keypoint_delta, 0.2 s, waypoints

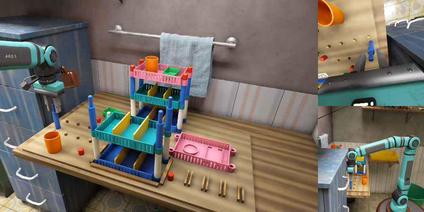R -417 451 761, 0 100 0, -94 0 33, 32. Camera 563, 2 48 88, 100 -5 0

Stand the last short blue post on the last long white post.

R500501500470501510530500489
